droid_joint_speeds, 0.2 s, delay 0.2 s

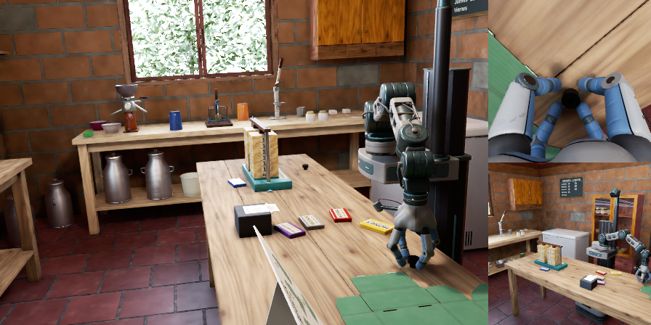R joints -60 -21 63 64 0 53 -110, 228 636 25, 0 0 -100, -99 -17 0, 42, tips 0 -31 157, 32 0 157, 0 30 157, -30 0 157. Torso joints 594. Base. Camera 713 1716 567, -4 -97 -22, -100 5 -5

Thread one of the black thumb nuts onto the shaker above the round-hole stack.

[0.00, 0.00, 0.00, 0.00, 0.00, 0.00, 0.00, 0.82, 0.000, 0.011, -0.005, -0.015, 0.000, -0.005, 0.000, -0.013, 0.001, 0.012, 0.000, 0.000, 0.000, 0.000, 0.000, 0.00]
